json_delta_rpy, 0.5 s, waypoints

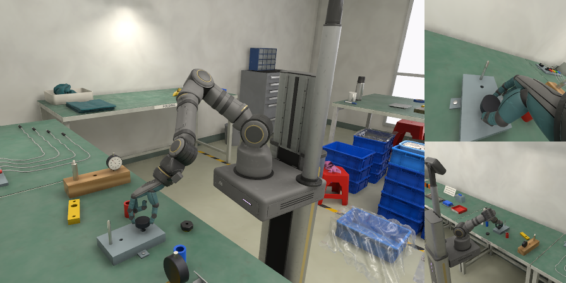R 518 81 858, 17 29 -94, 86 -51 0, 22, tips 12 16 104, 12 62 105, 5 38 53. Base. Camera 744 762 1324, -52 -79 -32, -84 54 3

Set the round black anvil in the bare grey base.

{"arm": {"position": {"x": -1.0, "y": 1.2, "z": -13.4}, "grip": 0.08, "thumb": {"thumb_x": 0.7, "thumb_y": 13.5, "thumb_z": -2.8}, "index": {"index_x": 1.5, "index_y": -13.8, "index_z": -3.0}, "middle": {"middle_x": 0.0, "middle_y": 0.0, "middle_z": -0.1}}, "base": {"forward": -0.1, "left": -0.1, "turn_left": 0.0}}
